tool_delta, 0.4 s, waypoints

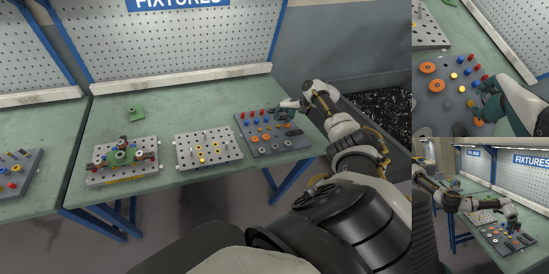R 368 597 609, 0 100 0, -64 0 77, 27, tips 15 25 125, 24 68 125, 7 68 125, -10 40 66, -22 39 60. Base. Head -30 50. Camera 1535, 0 77 64, 100 0 0

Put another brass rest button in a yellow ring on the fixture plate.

R500499524500500500499t500499499i500500500m500501500r500500500l500500500 B500500500
